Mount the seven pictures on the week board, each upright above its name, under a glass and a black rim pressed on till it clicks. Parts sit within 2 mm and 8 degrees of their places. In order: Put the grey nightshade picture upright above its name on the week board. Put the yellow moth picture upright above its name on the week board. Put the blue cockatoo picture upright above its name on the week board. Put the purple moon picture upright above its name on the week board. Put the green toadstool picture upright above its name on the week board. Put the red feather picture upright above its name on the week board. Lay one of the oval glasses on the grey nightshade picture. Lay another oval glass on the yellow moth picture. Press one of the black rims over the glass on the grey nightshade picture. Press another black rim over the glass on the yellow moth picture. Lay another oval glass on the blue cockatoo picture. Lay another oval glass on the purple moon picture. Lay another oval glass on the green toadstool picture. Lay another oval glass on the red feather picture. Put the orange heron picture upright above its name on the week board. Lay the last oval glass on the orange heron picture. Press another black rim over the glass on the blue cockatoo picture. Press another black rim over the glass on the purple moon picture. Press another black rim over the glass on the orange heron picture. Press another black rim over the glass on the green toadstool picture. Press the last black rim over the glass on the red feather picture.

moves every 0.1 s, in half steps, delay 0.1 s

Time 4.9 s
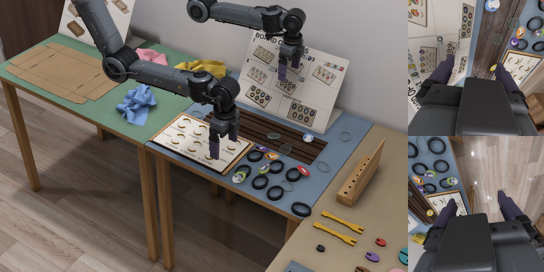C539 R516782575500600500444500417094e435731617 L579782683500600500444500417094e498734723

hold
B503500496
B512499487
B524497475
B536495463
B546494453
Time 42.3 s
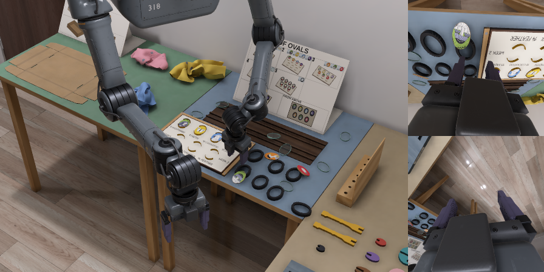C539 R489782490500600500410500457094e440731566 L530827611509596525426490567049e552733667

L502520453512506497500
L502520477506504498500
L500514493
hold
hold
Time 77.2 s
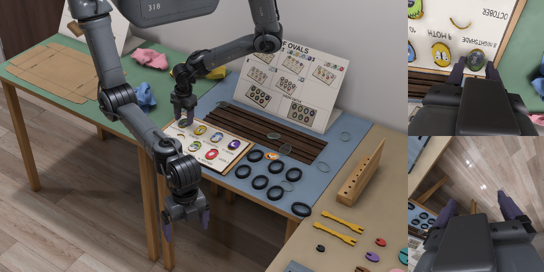C539 R489782490500600500410500457094e440731566 L480834678499600501417499556049e555733665

L521478517500464500500
L531480528500446500500e523484535
L537484533501434497500e525478544
L541490533501428497500e523474552
L541492535500426500500e522468555
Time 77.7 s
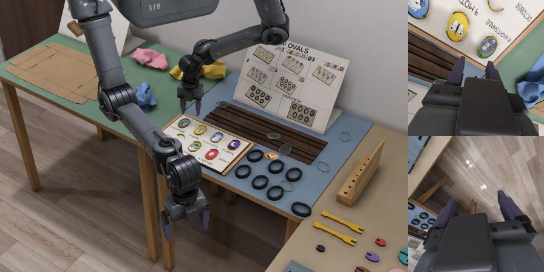C539 R489782490500600500410500457094e440731566 L488829684500600501401500512049e561729673

L542494537499426498500e521468553
L542496534499428498500e519468550
L542498534499428498500e520466547
L543500536499426498500e517464544
L542500537500426500500e514466539
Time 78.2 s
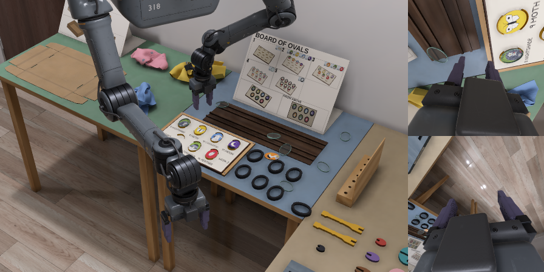C539 R489782490500600500410500457094e440731566 L500827694500600501417500444049e567720687

L541502535500426500500e513468534
L542504534499426498500e512470533
L541506535499426498500e510472529
L541508535500426500500e508472526
L540510534500430500500e506476523
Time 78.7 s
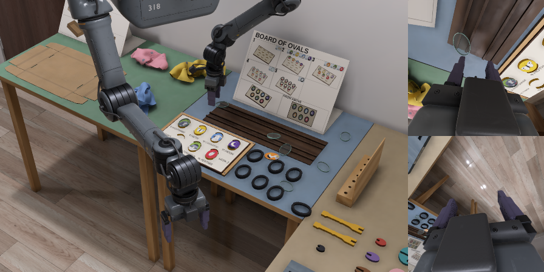C539 R489782490500600500410500457094e440731566 L511829704500600500474500404049e570711697

L536514529500440500500
L526516521500454500500
L515518512500472500500
L504516507500488500500
L501508502500496500500
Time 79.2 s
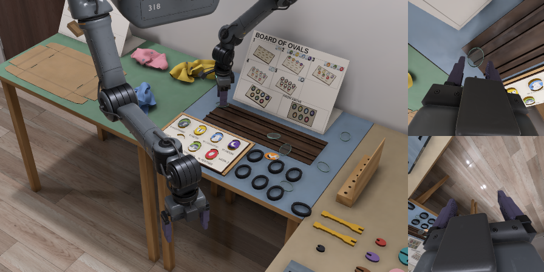C539 R489782490500600500410500457094e440731566 L518833710500600500517500401049e570707701

hold
hold
L500500500
L500502500500504500500
L500508500500510500500
L500512500500512500500
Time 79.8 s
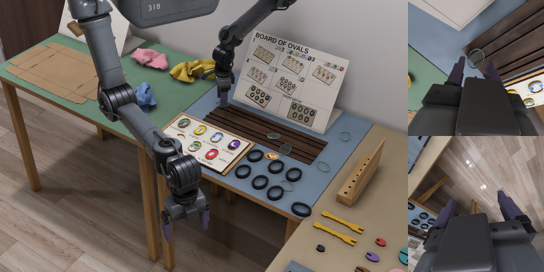C539 R489782490500600500410500457094e440731566 L518833710500600500517500401049e570708701

L500514500500512500500
L500516500500510500500
L500518500
L500516500
hold
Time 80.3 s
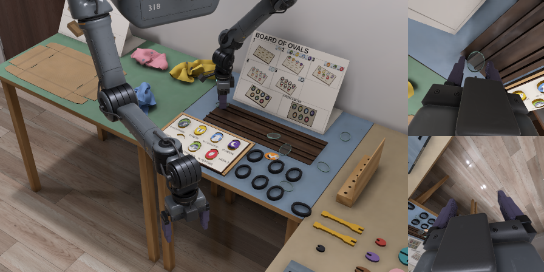C539 R489782490500600500410500457094e440731566 L518838710500600500508500400049e568710700

hold
L501500502500500500485
hold
hold
hold
hold
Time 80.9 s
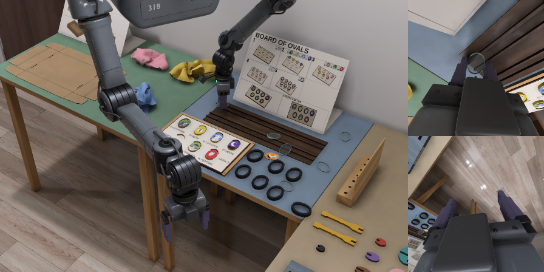C539 R489782490500600500410500457094e440731566 L519839710500600500508500400039e567711700

hold
L500498500500500500494
L499486498
L498472497500502500500
L496470493500512500500e521490495
L492474484500524500500
L486478468500542500500
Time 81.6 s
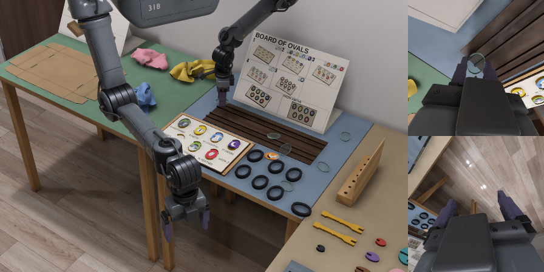C539 R489782490500600500410500457094e440731566 L518834710500600500504500400039e570709700

L480482460500558500500
L477486455500566500500
L475490452500570500500e507520467
L475492452500572500500e506524462
L475496452500572500500e504524463
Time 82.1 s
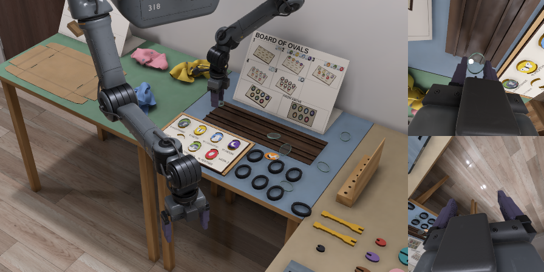C539 R489782490500600500410500457094e440731566 L512829699500600500451500413039e573711694

L473498453500570500500e502524463
L475498452500572500500e501524458
L475500452500572500500e500526457
L478502452500572500500e500526454
L475504452501572502500e498526451
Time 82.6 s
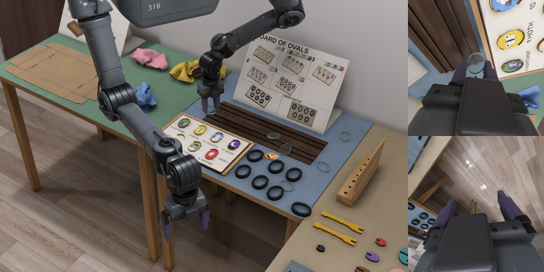C539 R489782490500600500410500457094e440731566 L506828685501600500407500464039e573718683

L475506452500570500500e496524447
L475508452500570500500e494524444
L476510454500570500500e491522443
L481514457502562499500e490520449
L482518466502550499500
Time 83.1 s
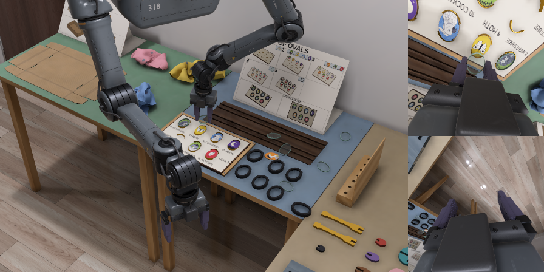C539 R489782490500600500410500457094e440731566 L499830672500600499405501531039e572725668

L488520479501534502500
L495518489501518502500
L498514497
L497508499
hold
